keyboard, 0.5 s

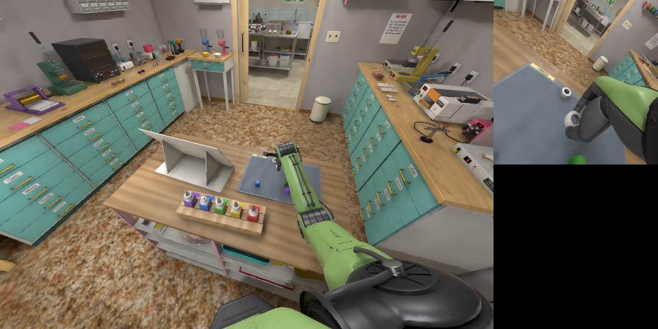R 168 619 590, 0 100 1, 26 -1 97, 16, tips 15 25 124, 15 67 125, 7 44 64, -10 42 56. Base. Head -17 46. Camera 709, 0 72 70, 100 0 0

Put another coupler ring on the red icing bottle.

> a52 r38 s95 q7 x15
